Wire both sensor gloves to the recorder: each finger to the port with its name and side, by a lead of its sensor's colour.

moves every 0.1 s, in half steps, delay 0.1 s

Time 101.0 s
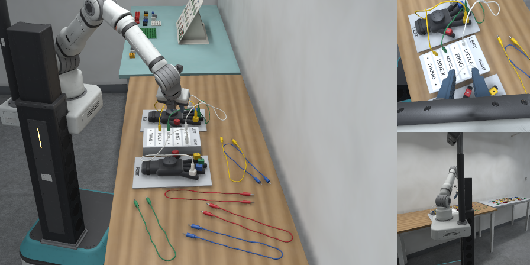C530 R480711648510582556598502480028e413619670

B462497509
B460497510
B458497509
B456497507
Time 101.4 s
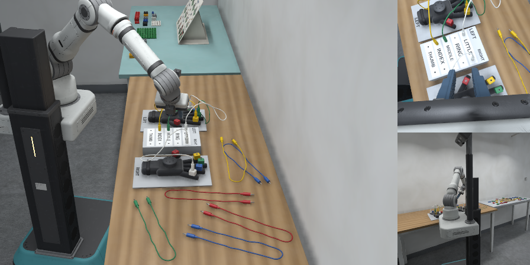C530 R479711638508582557599502484028e411619656

B454497507
B453496507
B452496506
B451496505
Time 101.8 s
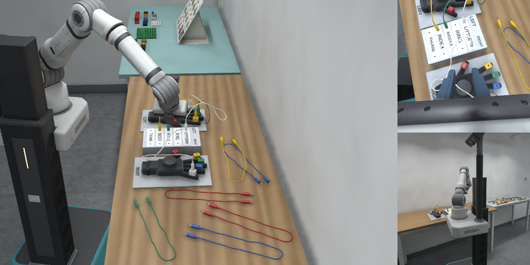C530 R478711624505582557599502488028e409619640

B449496505
B449496506
B449496507
B448496506
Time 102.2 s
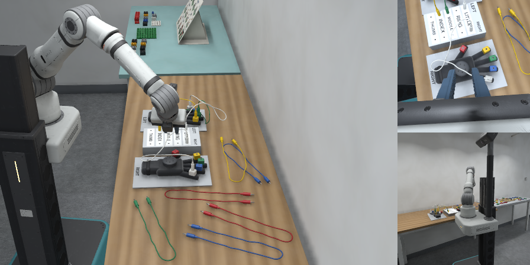C530 R477711607503582557600502492028e407619620

B447495506
B448495506
B448495505
B448495504
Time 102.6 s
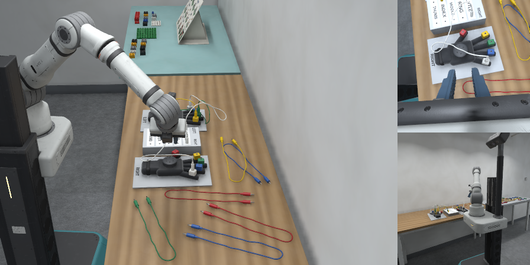C530 R476711591500582557600502497028e406619600

B449495504
B450495504
B450494503
B451494502
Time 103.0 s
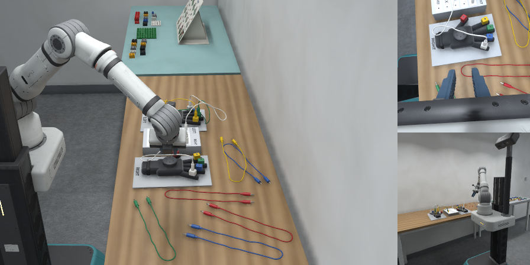C530 R477711575497582557600502501028e406619581

B452494502
B454494500
B456494499
B457494498
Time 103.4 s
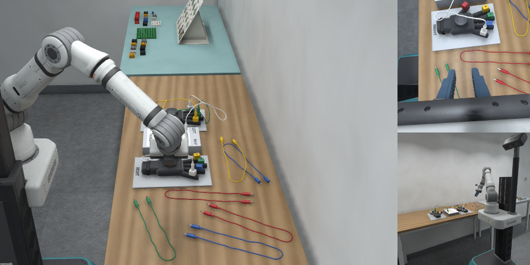C530 R478711560495582557600502506028e407619563

B459494497
B461494497
B463494496
B466494495
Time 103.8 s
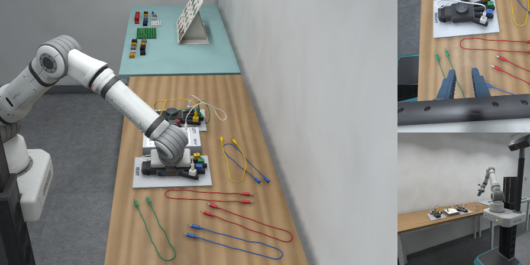C530 R479711546493582557600502509028e409619547

B468494495
B471493494
B473493493
B476493491
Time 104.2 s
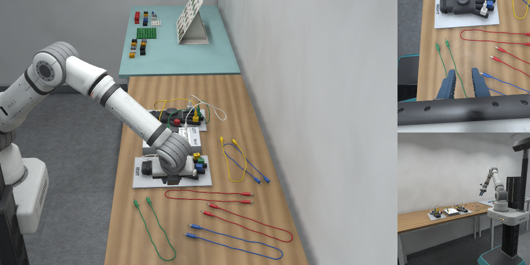C530 R481711536491582556599502512028e410619535

B479493490
B482493490
B485493491
B489493493
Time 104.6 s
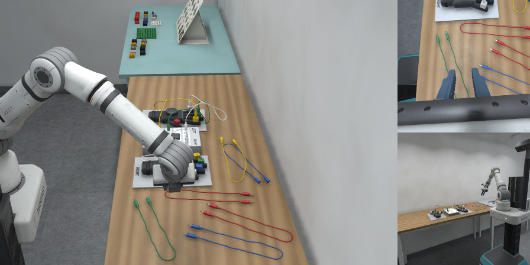C530 R482711528491582556599502513028e411619526

B492493493
B494493494
hold
B500493490
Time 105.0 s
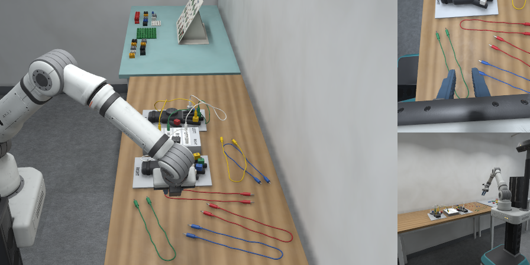C530 R482711525491582556599502513028e411619522

B502493485
B503494480
B504494473
R501500498 B505494465
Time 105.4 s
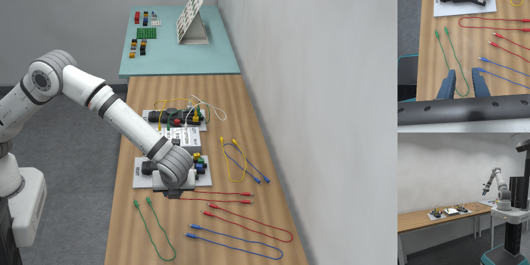C530 R482711521492582557599502510028e411619521

B506495458
B507496450
B509496442
R498500499 B510497434
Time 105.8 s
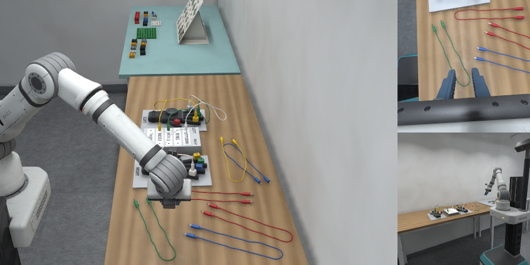C530 R481711511498582557600502501028e411619517

B510499429
B510500422
B510501412
R502500500 B511502404
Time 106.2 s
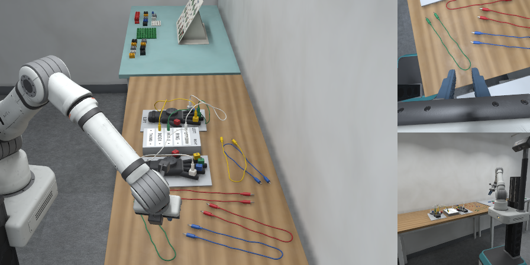C530 R477711494507582557599502485028e408619512

B511504397
B513504387
B513507382
R498500499 B514509377
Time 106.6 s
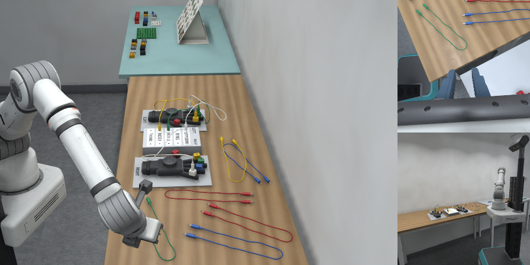C530 R468711474518582554594502466028e404619505

B514509369
B514511362
R498500499 B513514359
B514513355
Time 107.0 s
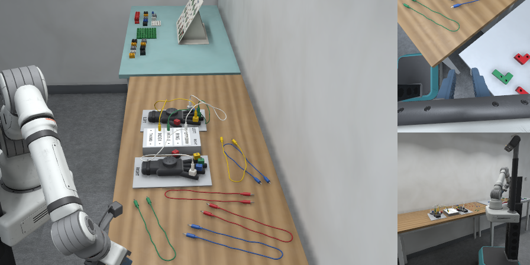C530 R454711455529582549584502446028e398619498

B513515356
B512519361
B513519364
B515520364
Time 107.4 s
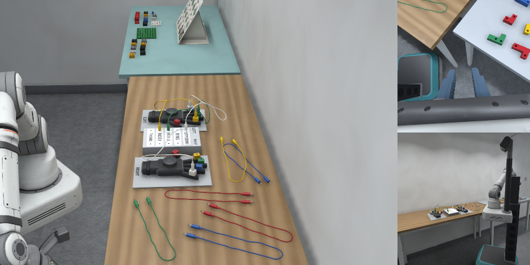C530 R430711435541582540568502427028e388619491

R506502501500500500500 B512525374
B512526377
B515525375
B512530387
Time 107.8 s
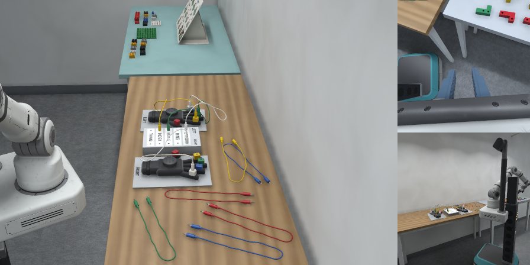C530 R404711422549582529549502413028e377619487

R497498503 B511532394
B512532396
B511534404
R500500502 B510537417
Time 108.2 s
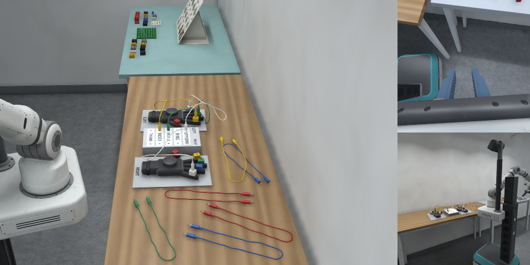C530 R383711415554582520532502405028e368619485

B510537426
B508539435
B507540450
R502498501 B507540461
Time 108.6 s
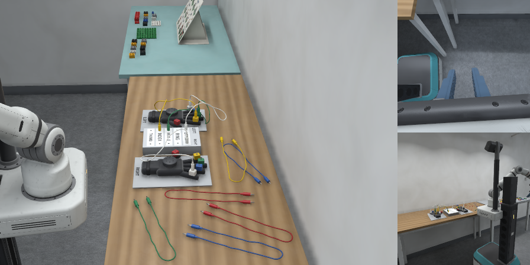C530 R366711414556582513519502402028e360619485

R504500499 B499499508
B496497522
B498496519
hold
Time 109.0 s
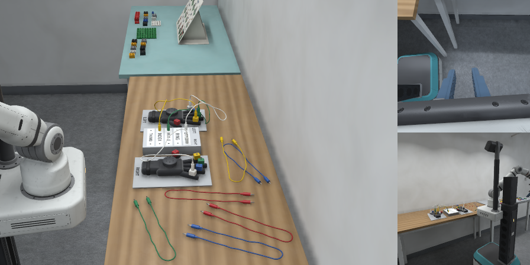C530 R368711415555582514522502402028e360619485

R507498503
hold
hold
hold
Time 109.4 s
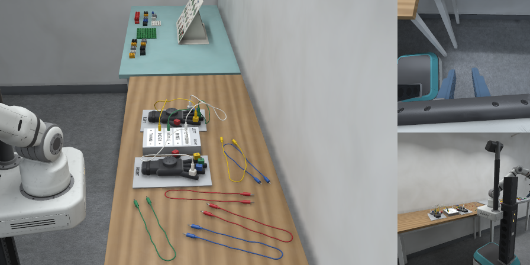C530 R368711415555582514522502402028e361619485

hold
hold
hold
hold
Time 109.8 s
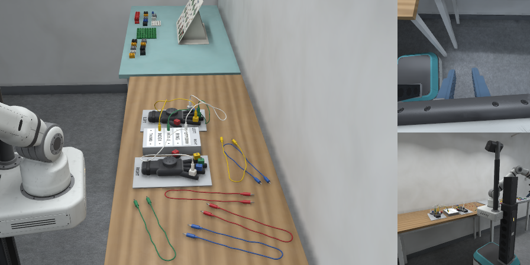C530 R369711415555582514522502402028e361619485

B500500500
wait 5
B499500503
B499500507
B499500511
B499500511
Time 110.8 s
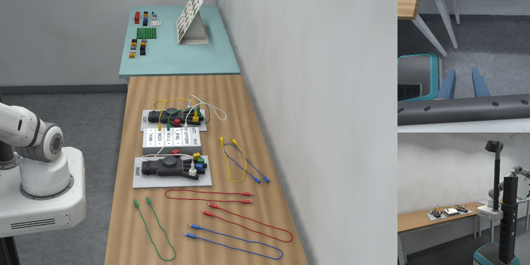C530 R369711415555582514522502403028e361619485

R508500506502498501500 B500500498
R519502526506496507500
R539504552511490514500
R560508580518484523500
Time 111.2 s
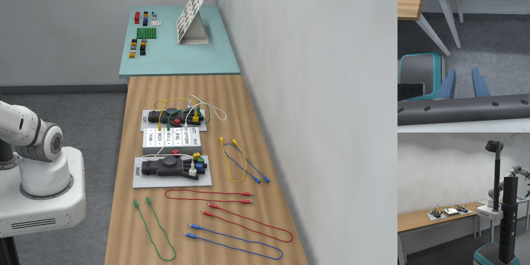C530 R373712419552583519525506403028e363618486

R572510598521476530500
R578510603519470537500
R576508603515466540500
R572508598510462543500
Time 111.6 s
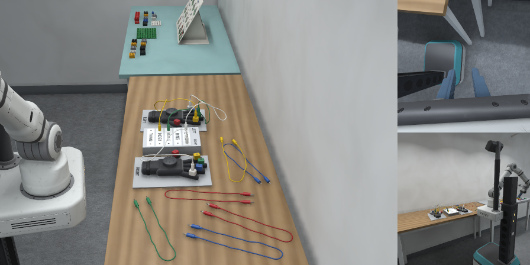C530 R389714439527589538539526412028e376610492

R571508594504458544500
R568506589500454543500
R565506585495450540500
R561506578489448540500
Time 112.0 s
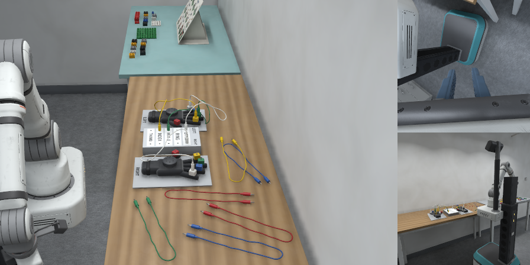C530 R404715458484590542553543427028e393604502

R561504574484446537500
R561502568481442533500
R561502566480440529500
R562504562477438524500
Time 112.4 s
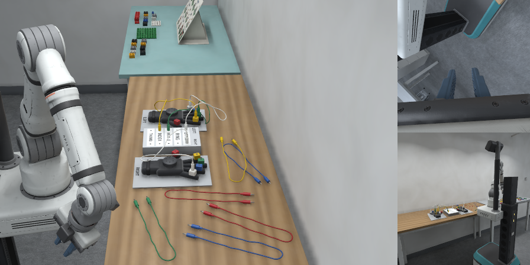C530 R417716473447584516567552447028e409600515

R561504560476436520500
R565502557475434516500
R567502556474434510500
R571504557475434506500
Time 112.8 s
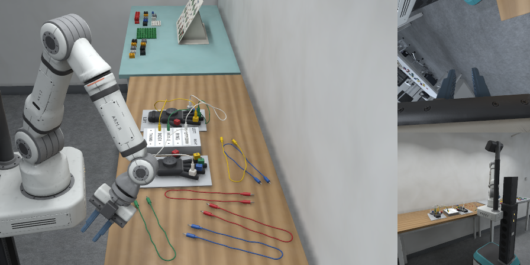C530 R432717485439574472579555473028e420599530

R574504561476434502500
R578504562479432497500
R581502565482432492500
R584504569483434488500
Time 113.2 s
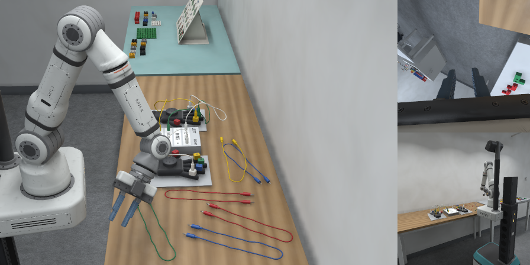C530 R449717498463565433584553505028e425598545

R589506574486436485500
R592506579492438481500
R594506585497440478500
R597506588500444475500
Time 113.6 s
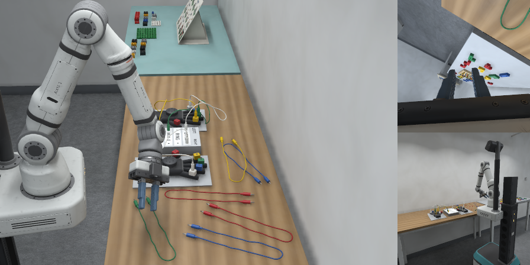C530 R469718515507559420579545540028e427598558

R600506594504446474500
R603506597509450475500
R601508599513454476500
R602508601515458478500
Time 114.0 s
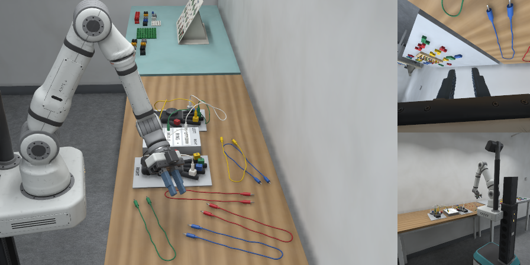C530 R490720536547557432565530570028e428600566

R602506603515460478500
R602506603518462479500
R602510603518466481500
R600520602517468486500
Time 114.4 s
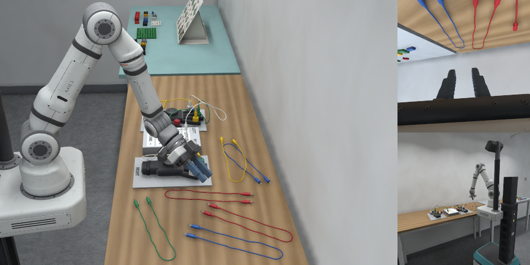C530 R512722558572555456545513589028e433604572

R592538595516470490500
R576568579514476497500
R559592558509480502500
R534598533505488505500
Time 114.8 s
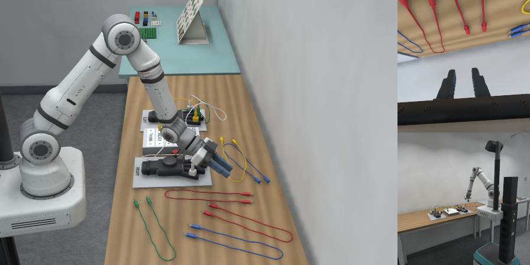C530 R529733578581554477526501596028e445613578

R514586509503494505500
R505562497
R501540496
R501520496
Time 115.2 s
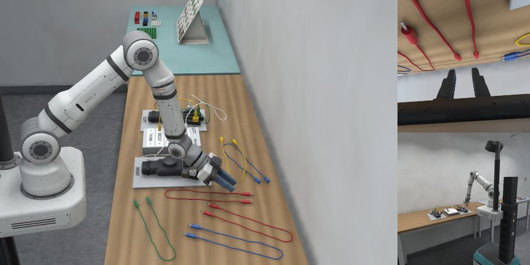C530 R533749581580557482522500598028e457627582

hold
hold
R500498500
R503502497
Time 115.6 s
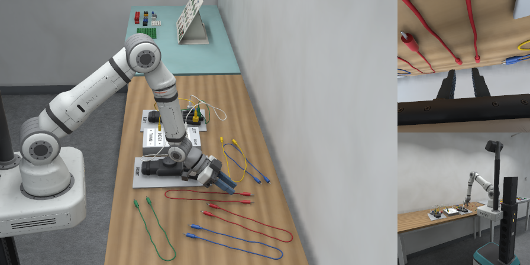C530 R533751580580557482522500598028e458629582

R518510490
R534518480
R544524475
R540524478
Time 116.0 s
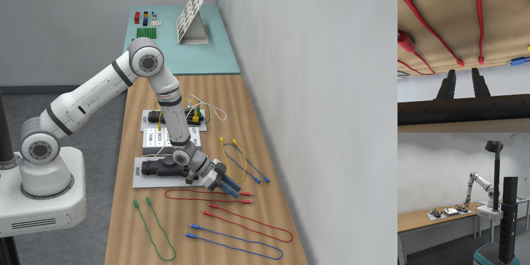C530 R538754578580557482522500598028e461631580

R530522487
R517520494
R508516498
R502508500500500500472
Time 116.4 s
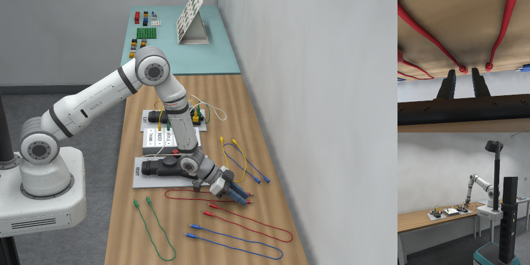C530 R543759575580557482522500598028e465637578

hold
hold
hold
hold
